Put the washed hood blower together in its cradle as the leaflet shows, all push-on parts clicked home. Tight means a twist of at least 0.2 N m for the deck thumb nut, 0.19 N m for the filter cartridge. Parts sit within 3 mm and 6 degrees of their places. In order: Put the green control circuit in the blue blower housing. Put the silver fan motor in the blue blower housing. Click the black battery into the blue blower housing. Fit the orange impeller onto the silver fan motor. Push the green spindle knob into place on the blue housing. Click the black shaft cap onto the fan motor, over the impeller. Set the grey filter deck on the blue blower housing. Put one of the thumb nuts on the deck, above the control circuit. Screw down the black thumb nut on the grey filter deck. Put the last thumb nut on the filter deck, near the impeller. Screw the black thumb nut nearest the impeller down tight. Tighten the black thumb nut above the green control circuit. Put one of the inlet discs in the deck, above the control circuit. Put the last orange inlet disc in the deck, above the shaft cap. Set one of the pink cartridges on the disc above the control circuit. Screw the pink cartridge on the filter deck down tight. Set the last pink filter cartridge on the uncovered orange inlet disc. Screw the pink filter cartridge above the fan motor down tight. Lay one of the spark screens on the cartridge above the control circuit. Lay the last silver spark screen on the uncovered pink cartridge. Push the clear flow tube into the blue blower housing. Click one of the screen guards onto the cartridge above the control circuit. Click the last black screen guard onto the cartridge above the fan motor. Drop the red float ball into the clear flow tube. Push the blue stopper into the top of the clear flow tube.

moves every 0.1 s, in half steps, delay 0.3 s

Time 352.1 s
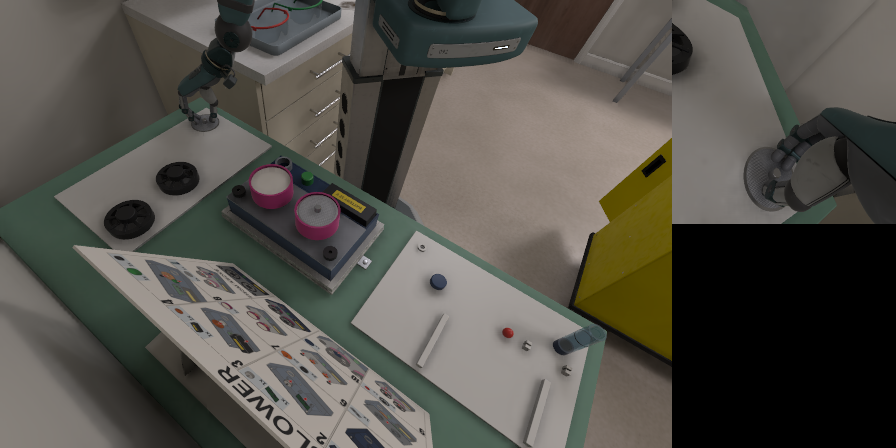C555 R424631423500600500400500495021t515529624i524565625m506565625e485496429

Rt500504500i500494500m500495500
Rt500504500i500494500m500495500
Rt500504500i500494500m500495500
Rt499500500m500499500
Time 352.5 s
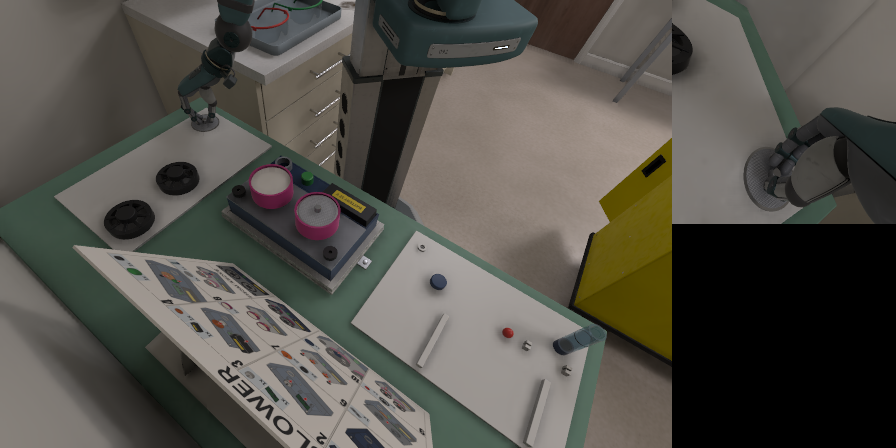C555 R424631423500600500400500495008t516534624i524557626m506558625e485496430

Rt500504499i499498499m500498499
Rt501509497i498497498m500497498
hold
Rt501509497i499496498m500496498
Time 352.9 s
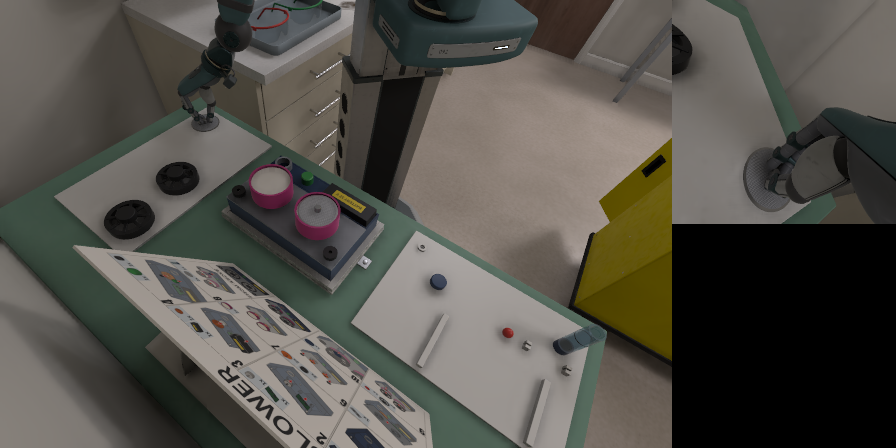C555 R424630423500600500400500495005t515534625i525554626m506555626e485496430

Rm500495498
hold
Ri499495499
hold
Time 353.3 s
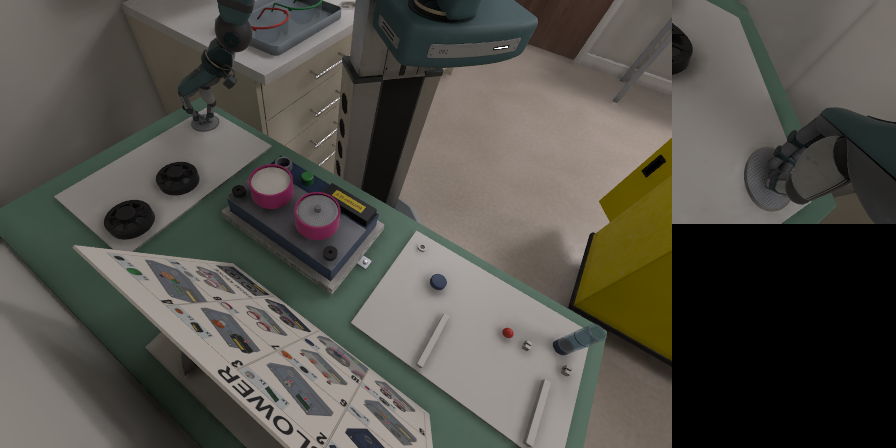C555 R424631423500600500400500495003t516536624i524554625m507555625e485496430

Rt500509498
R500488500i499495498
R500468500
R502444500t501510497
R502422498500500500500
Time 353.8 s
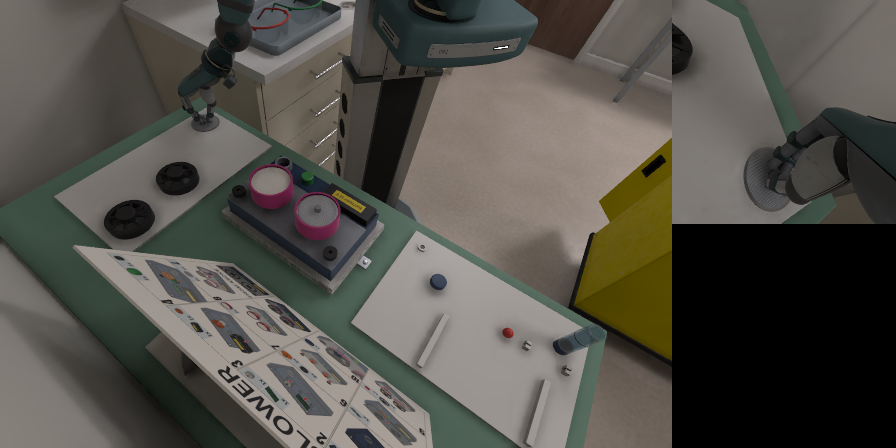C555 R424631423500600500400500495003t516536624i524554626m507555626e485496430

R506408490500498500500
R515400479500496500500
R532412459500490498500
R546430438500486498500m499494497
